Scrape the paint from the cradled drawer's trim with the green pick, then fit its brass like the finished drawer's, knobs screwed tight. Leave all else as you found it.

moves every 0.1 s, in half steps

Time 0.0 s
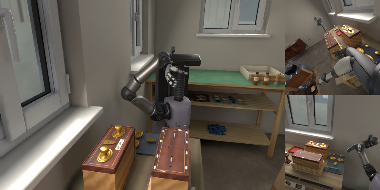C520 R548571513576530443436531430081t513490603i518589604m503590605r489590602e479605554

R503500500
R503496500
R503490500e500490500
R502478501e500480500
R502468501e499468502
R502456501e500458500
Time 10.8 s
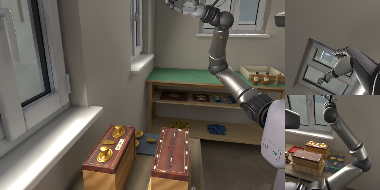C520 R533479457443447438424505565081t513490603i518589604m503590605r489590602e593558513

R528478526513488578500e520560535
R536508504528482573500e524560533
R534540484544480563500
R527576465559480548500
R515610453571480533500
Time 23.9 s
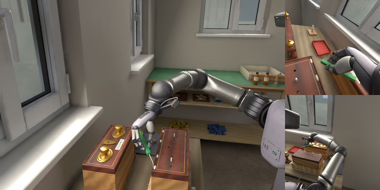C520 R502598401515591461407499463008t513527604i518547605m504547606r489542602e562565487

R508498525
R514498553
R518498575
R521498585
R521498585
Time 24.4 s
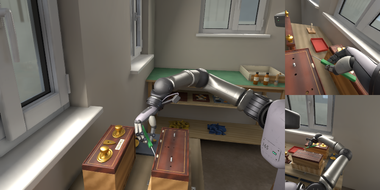C520 R504598413515591460407499463008t513527604i518547605m504547606r489542602e567566495

R519498583
R519498583e542522556
R519500583e543528554
R520500586
R521498585
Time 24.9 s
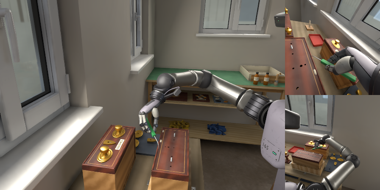C520 R508598430515591460407499463008t513527604i518547605m504547606r489542602e575571507

R521498585
R519498583
R518500585
R518500585
R521500585
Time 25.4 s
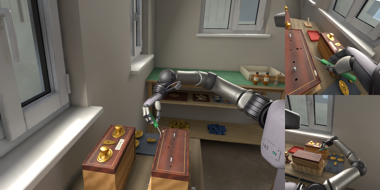C520 R512598448515591460407499463008t513527604i518547605m504547606r489542602e585575515

R521498585
R521498585
R517498579
R517490555
R517478527
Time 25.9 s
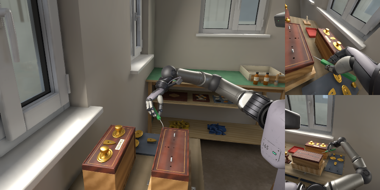C520 R515597463515591460407499463008t513527604i518547605m504547606r489542602e594580520

R520468514498506496500
R523468516494514492500
R533488530487524484500
R538514542483532480500
R544538547481536476500
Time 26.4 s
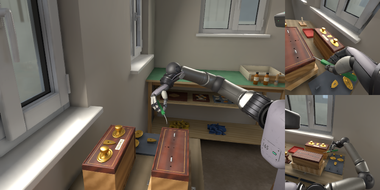C520 R521595468516586452403505476008t513527604i518547605m504547606r489542602e599582523

R544552547479538475500t501514496
R541562542478538474500
R536568538479538475500
R528572529479538475500
R520570519482534478500e550522505
